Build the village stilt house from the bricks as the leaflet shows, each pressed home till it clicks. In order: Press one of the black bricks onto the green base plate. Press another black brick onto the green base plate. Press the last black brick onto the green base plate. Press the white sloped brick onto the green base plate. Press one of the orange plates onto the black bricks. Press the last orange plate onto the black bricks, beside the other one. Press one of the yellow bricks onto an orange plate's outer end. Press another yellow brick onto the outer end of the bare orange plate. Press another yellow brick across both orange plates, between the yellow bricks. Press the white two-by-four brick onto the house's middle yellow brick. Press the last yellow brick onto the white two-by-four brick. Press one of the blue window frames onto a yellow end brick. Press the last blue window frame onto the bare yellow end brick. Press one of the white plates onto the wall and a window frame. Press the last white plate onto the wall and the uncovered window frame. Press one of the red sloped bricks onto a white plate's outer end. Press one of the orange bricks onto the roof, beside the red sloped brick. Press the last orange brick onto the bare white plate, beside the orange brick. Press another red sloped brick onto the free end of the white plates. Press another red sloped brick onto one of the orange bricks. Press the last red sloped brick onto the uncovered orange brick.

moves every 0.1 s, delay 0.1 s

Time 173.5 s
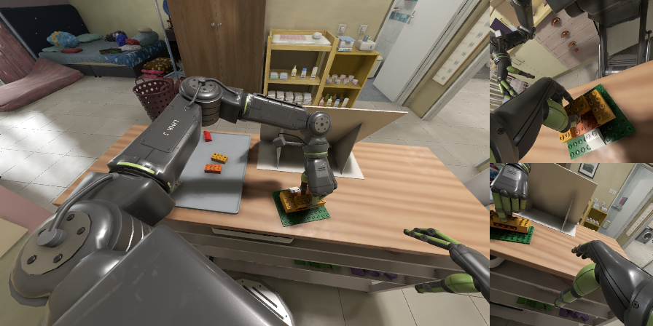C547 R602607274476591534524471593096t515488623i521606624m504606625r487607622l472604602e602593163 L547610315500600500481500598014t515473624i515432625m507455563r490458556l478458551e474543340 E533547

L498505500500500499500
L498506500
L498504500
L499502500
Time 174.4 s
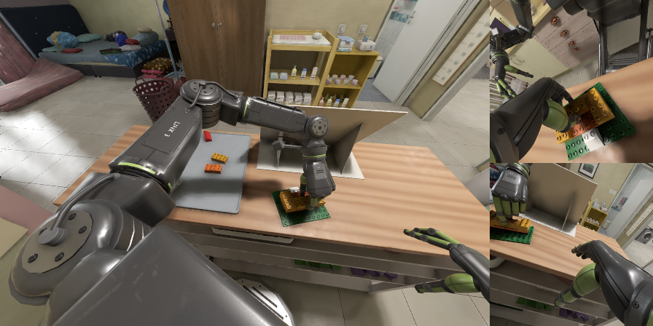C547 R602607274476591535524471593096t515488623i521606624m504606625r487607622l472604602e602593163 L547612315501600500481500598014t515473624i515433625m507455563r490458556l478458551e474546341 E533547

L496518501500501502500
L497517501
hold
hold
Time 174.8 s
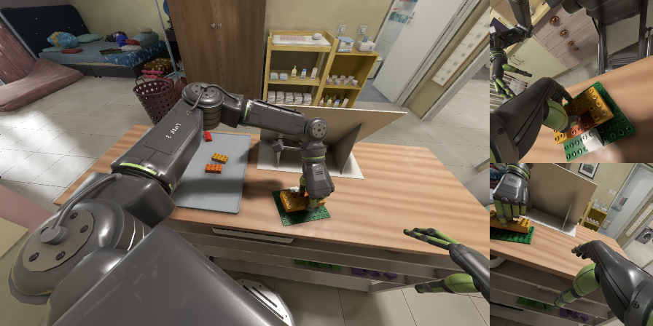C546 R602607274476591535524471593096t515488623i521606624m504606625r487607622l472604602e603593163 L547614316501600500482500598014t515473624i515433624m507455563r490458556l478458551e475547341 E533547

L498507501t501485496i502514496
L498500500499500500500t501500500i500501500e499497500
L499499500t500502500i500498500
L499498500t500504500i500496500
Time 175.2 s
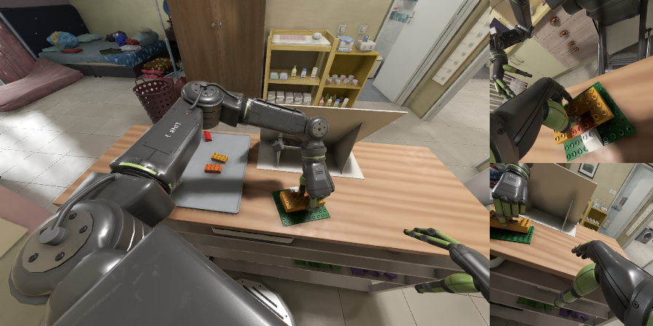C547 R602607274476591535524471593096t515488623i521606624m504606625r487607622l472604602e602593163 L547613315501600499482501598016t516474624i515431625m507455563r490458556l478458551e474545341 E533547

L499493499t500508500i500494500m500501503r500501502l500501501
L497486499i501493500m500501507r500502506l501503503
L491479500500499500500i501497501m500502507r500501505l501502505
L482476502i500500501m499501507
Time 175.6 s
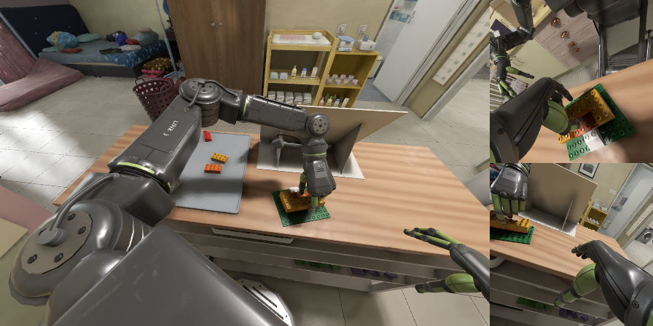C547 R602607274476591535524471593096t515488623i521606624m504606625r487607622l472604602e602593163 L546608315500600499481501598026t515482624i515424625m507457569r490459560l479461554e472543341 E533547

L466479506500497500500m499500505r500500502l500500502e464487504
L451485508500495500500r500500502l500499503e448489503
L441489510500493500500t500500501r500500502e437492499
L436492510500491500500r500500502l500500502e431496493
